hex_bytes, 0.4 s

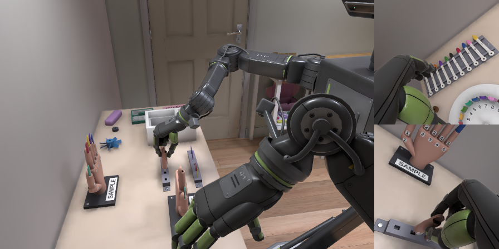R -93 508 740, -12 99 -1, -99 -12 3, 5, tips 15 31 125, 16 59 125, 6 44 68, -10 40 60, -21 40 54. L 39 339 265, 0 100 0, 99 0 13, 96, tips 15 12 123, 21 -106 124, 4 -106 125, -13 -107 122, -28 -104 102. Base. Camera 609, -1 47 88, 100 3 0

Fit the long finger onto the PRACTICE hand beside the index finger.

8F181C46A800800800FFF8008008008008008008018027DC8018067F07F77FF7E3800800800800800800000800800800800800800800800800800800800800800800800800800
